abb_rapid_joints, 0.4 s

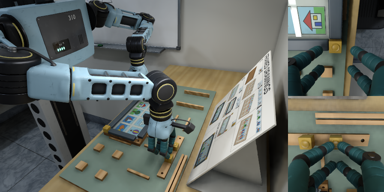R joints 85 24 -105 73 -89 72 -41, 542 -120 52, 0 0 -100, 2 -100 0, 4, tips 19 -10 132, 19 10 132, -19 8 131, -19 -7 131. L joints 53 64 -80 139 62 -86 74, 297 181 57, 0 -1 -100, -100 1 0, 43, tips 19 30 131, 19 -29 131, -19 -28 132, -19 29 131. Torso joints 704. Base. Camera 720 -497 492, -44 74 -50, 88 47 -9
T_ROB_R: MoveAbsJ [85.2,24.2,-104.7,73.2,-89.4,72.5,-41.4], vmax, fine, tool0;
T_ROB_R: g_MoveTo 4.0;
T_ROB_R: Set_thumb [18.6,-10.1,132.5];
T_ROB_R: Set_index [18.6,10.1,132.5];
T_ROB_R: Set_middle [-18.6,7.6,131.1];
T_ROB_R: Set_ring [-18.6,-7.0,131.3];
T_ROB_L: MoveAbsJ [52.9,63.5,-79.6,139.0,62.1,-86.3,74.4], vmax, fine, tool0;
T_ROB_L: g_MoveTo 42.7;
T_ROB_L: Set_thumb [18.5,30.3,131.4];
T_ROB_L: Set_index [18.6,-28.6,131.4];
T_ROB_L: Set_middle [-18.6,-28.0,131.6];
T_ROB_L: Set_ring [-18.6,28.6,131.3];
Set_torso [703.7];
Set_base [0.0,0.0,0.0];

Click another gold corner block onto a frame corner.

T_ROB_R: MoveAbsJ [85.0,24.1,-104.7,72.9,-89.4,72.4,-41.6], vmax, fine, tool0;
T_ROB_R: g_MoveTo 0.0;
T_ROB_R: Set_thumb [18.6,1.4,126.7];
T_ROB_R: Set_index [18.6,-7.1,123.9];
T_ROB_R: Set_middle [-18.6,-6.1,124.4];
T_ROB_R: Set_ring [-18.6,7.4,123.6];
T_ROB_L: MoveAbsJ [59.0,71.7,-71.7,142.5,75.4,-90.2,68.9], vmax, fine, tool0;
T_ROB_L: g_MoveTo 50.1;
T_ROB_L: Set_thumb [18.5,32.9,131.5];
T_ROB_L: Set_index [18.6,-33.1,131.6];
T_ROB_L: Set_middle [-18.6,-32.8,131.2];
T_ROB_L: Set_ring [-18.6,33.3,130.9];
Set_base [-0.2,-0.1,0.0];
